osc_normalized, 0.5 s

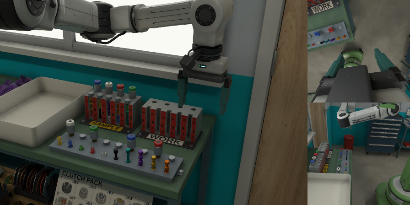R 641 -266 1070, 0 0 -100, 0 -100 0, 94. Base. Camera -87 -470 1434, 82 38 -44, 43 -90 2

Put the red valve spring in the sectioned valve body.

[0.000, 0.000, 0.000, 0.000, 0.000, 0.000, -1.00, 0.092, -0.294, 0.106]
